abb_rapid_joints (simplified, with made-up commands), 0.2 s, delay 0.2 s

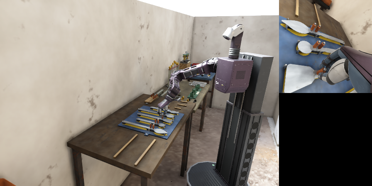R joints 62 38 -86 108 30 -68 68, 503 -66 876, 0 0 -100, 98 19 0, 5, tips 12 29 104, 20 48 106, 4 45 105, -9 36 47, -18 35 43. Torso joints 704. Base. Camera 922 1104 1462, -20 -93 -32, -98 20 1
MoveAbsJ [61.5,38.1,-85.8,108.2,30.3,-67.6,68.4], v10, fine, tool0;
g_MoveTo 5.3;
Set_thumb [12.4,28.7,104.3];
Set_index [20.3,48.2,105.7];
Set_middle [4.3,44.9,104.5];
Set_ring [-8.8,35.7,46.8];
Set_little [-18.3,35.0,43.1];
Set_torso [704.3];
Set_base [0.0,0.0,0.0];

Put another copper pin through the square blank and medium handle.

MoveAbsJ [64.4,42.1,-85.3,112.3,34.0,-68.6,67.2], v150, fine, tool0;
g_MoveTo 20.2;
Set_thumb [12.3,23.7,104.2];
Set_index [20.2,55.9,105.5];
Set_middle [5.3,55.9,105.3];
Set_ring [-8.8,33.7,51.8];
Set_little [-18.3,34.0,46.1];
